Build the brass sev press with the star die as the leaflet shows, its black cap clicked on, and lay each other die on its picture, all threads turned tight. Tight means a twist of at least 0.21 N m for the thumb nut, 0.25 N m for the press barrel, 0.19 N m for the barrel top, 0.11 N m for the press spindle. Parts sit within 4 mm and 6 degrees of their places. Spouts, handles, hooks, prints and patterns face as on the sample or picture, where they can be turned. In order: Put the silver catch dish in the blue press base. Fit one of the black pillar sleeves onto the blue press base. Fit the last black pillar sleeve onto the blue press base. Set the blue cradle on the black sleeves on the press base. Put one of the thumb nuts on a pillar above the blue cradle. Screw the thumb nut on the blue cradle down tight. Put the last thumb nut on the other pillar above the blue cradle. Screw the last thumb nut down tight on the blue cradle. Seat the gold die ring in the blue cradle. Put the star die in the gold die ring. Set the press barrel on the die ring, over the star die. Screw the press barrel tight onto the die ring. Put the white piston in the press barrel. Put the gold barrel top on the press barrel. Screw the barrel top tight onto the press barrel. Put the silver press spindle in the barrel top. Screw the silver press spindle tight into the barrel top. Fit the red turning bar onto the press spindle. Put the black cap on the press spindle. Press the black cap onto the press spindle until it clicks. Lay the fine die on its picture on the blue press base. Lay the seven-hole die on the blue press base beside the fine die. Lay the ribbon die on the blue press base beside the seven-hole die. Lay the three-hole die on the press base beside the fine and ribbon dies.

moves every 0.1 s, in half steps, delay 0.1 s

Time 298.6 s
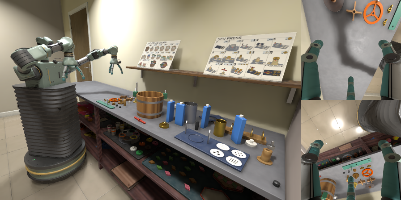C518 R353545506500600500509500600142t500418647i571541647m429541647e323512448 L403545626500600500491500400142t500582647i571459647m429459647e342499659

R498498500 L498498500
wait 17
L496494499
L496478499
L496458499
L498444500
L496442499
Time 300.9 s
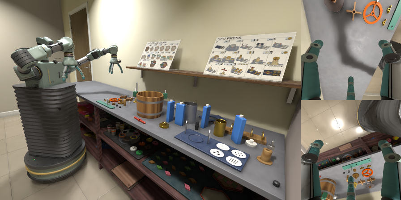C518 R353545506500600500509500600142t500418647i571541647m429541647e323512448 L403542626500600500491500400142t500582647i571459647m429459647e341497658

L498460498
L496478499
hold
hold
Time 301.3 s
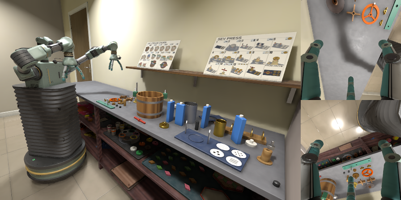C518 R353545506500600500509500600142t500418647i571541647m429541647e323512448 L403535626500600500491500400142t500582647i571459647m429459647e341493655

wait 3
L496496501
hold
L496496501
hold
hold
B502497504
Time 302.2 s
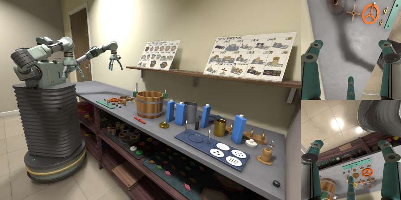C518 R353545506500600500509500600142t500418647i571541647m429541647e323512448 L403534626500600500491500400142t500582647i571459647m429459647e340493655

B509490514
L498498498 B519479529
B529468544
B536460556
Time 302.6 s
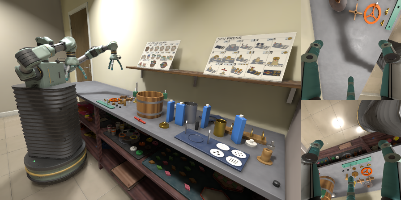C518 R360545507500600500503500600142t500418647i571541647m429541647e330512447 L403534629500600499497499400142t500582647i571459647m429459647e340493654

B541455563
B544454565
B543455564
B538460558
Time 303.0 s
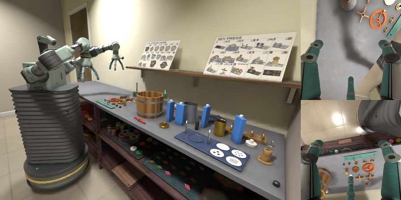C518 R386546505500600500486500599142t500418647i571541647m429541647e364512443 L406534633500600500514500401142t500582647i571459647m429459647e339493648

B530467548
B522476534
B512487518
B505492510
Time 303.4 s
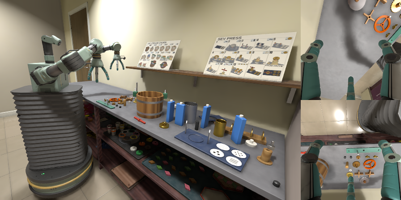C518 R403546508499600500473500596142t500418647i571541647m429541647e393512444 L408535638499600500527500404142t500582647i571459647m429459647e338493644

B505487514
B510473529
B517459544
R513506487 B522449555
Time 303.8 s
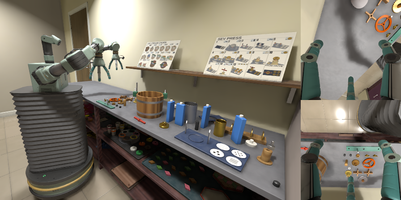C518 R407544511501600499468501595142t500418647i571541647m429541647e401512444 L404534641501600499532499405142t500582647i571459647m429459647e337493641

B526443561
B527441563
B526443562
B522450556
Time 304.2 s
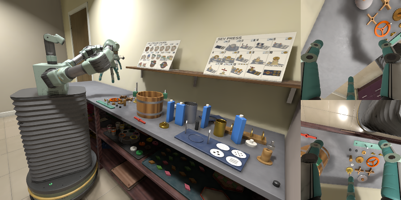C518 R428546510499600500452500588142t500418647i571541647m429541647e430512445 L403534637499600500548500412142t500582647i571459647m429459647e335493629

B518459546
B513470533
B507484518
B502491510
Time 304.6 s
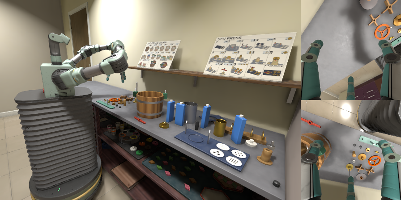C518 R441546513500600500442500581142t500418647i571541647m429541647e453512450 L400534637500600500558500419142t500582647i571459647m429459647e333493619

B500486514
B500471530
B501457545
B502445555
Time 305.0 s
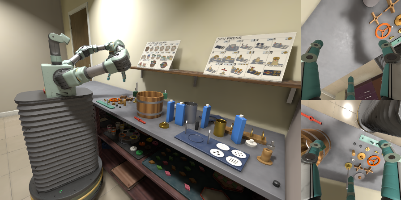C518 R442545516501600499437501578142t500418647i571541647m429541647e460512451 L394535637501600499563499422142t500582647i571459647m429459647e331493614

B502439561
B503436564
B503439563
B503446556
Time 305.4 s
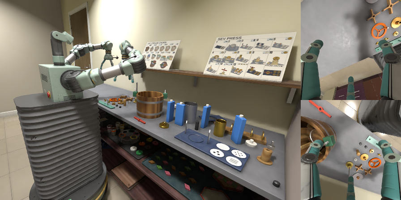C518 R454546514500600500426500567142t500418647i571541647m429541647e481512455 L389534626500600500574500432142t500582647i571459647m429459647e328493595

B501457546
B501470532
B500484517
B498491510
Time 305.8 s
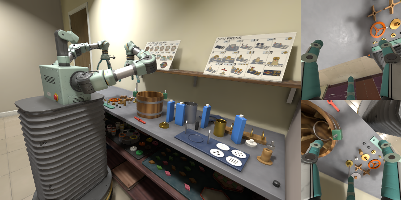C518 R463546516499600500417500556142t500418647i571541647m429541647e497512462 L382534618500600500583500444142t500582647i571459647m429459647e325493579

B494485517
B489471532
B485457547
B482447558
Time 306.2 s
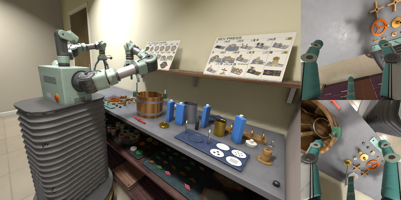C518 R462545518501600499414501551142t500418647i571541647m429541647e501512464 L374535614500600499586499449142t500582647i571459647m429459647e323493571

B481440564
B480439566
B481442564
B483450557
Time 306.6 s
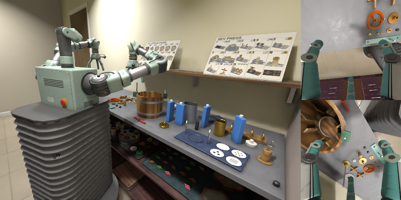C518 R469545513500600500406500534142t500418647i571541647m429541647e514512468 L366534592500600500594500465142t500582647i571459647m429459647e321493544

B487460545
B491473530
B496487514
hold
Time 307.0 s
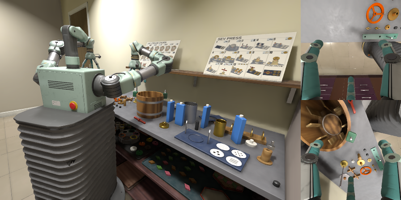C518 R472545513500600500403500523142t500418647i571541647m429541647e523512475 L360534580500600500597500477142t500582647i571459647m429459647e322493524

hold
hold
hold
hold
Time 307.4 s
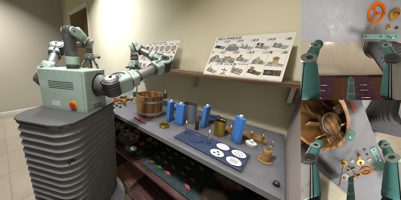C518 R470545514500600500403500523142t500418647i571541647m429541647e523512475 L359535581500600499597500477142t500582647i571459647m429459647e322493523

hold
hold
hold
hold
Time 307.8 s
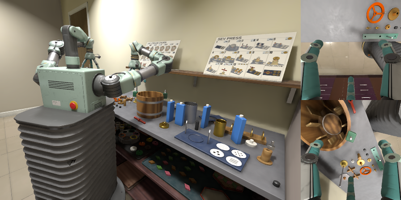C518 R471545513500600500403500523142t500418647i571541647m429541647e524512475 L360534580500600500597500477142t500582647i571459647m429459647e322493523

hold
hold
R523506521514502497500t500503500i497498500m503498500
R547514547525502494500t500512500i490494500m510494500
R573522572539504491500i490494500m510494500
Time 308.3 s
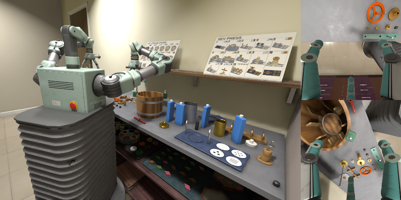C518 R472546514500600501403500523142t500419647i570540647m430540647e524512475 L359534580500600500597500477142t500582647i571459647m429459647e322493523

R586524581543504490500i496498500m504498500
R592526584547504490500t500505501i491495502m509495502
R596526583548504487500t500497500i498499500m502499500
R600526580548502487500t500500499
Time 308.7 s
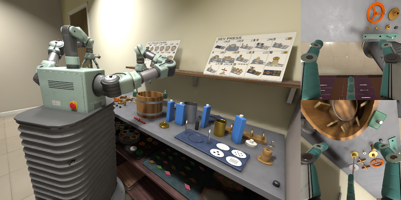C518 R486550528506597525403499525123t500431647i561535647m439535647e530518469 L359534580500600500597500477142t500582647i571459647m429459647e322493523

R603528575548502485500t500501499i501500499m499500499
R607532564546500486500t500515502i483490501m517490501
R611538555544500484500t500501500i501500499m499500499
R615544540540498485500
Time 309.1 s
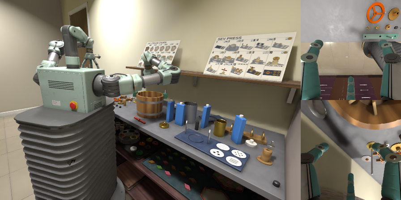C518 R504555543513585550404500526113t500434647i555532648m445532648e536529461 L359534580500600500597500477142t500582647i571459647m429459647e322493523

R619548527534498486500
R622550514529502492500i504503499m496503499
R624550503524508499500
R621550491523520509500
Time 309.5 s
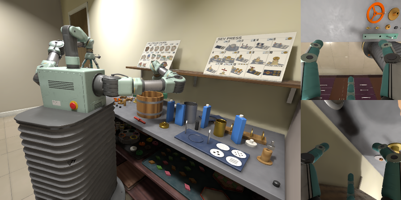C518 R524563549519572567403502526119t500432647i558533647m442533647e541540449 L360534580500600500597500477142t500582647i571459647m429459647e322493523

R618554480521530522500
R611558465520542536500
R605562456516550546500e507514439
R590572453507554550500
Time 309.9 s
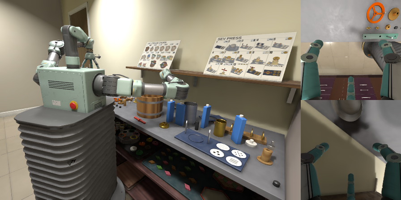C518 R546573547523565572409488540120t500432647i558534647m441534647e544547436 L360534580500600500597500477142t500582647i571459647m429459647e322493523

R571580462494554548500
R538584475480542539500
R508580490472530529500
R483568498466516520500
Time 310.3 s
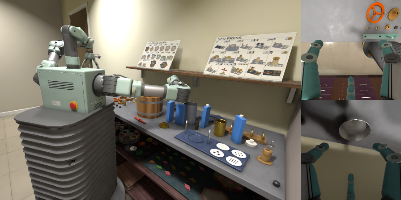C518 R559587540525572564433465565120t500432647i558534647m441534647e544549432 L360534580500600500597500477142t500582647i571459647m429459647e322493523

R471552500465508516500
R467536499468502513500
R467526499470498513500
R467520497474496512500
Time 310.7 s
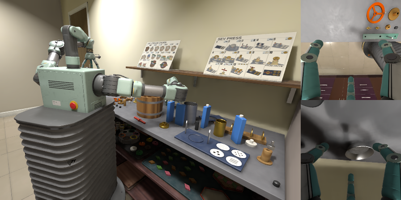C518 R556598540520586547442472576120t500432647i558534647m441534647e542551441 L360534580500600500597500477142t500582647i571459647m429459647e322493523

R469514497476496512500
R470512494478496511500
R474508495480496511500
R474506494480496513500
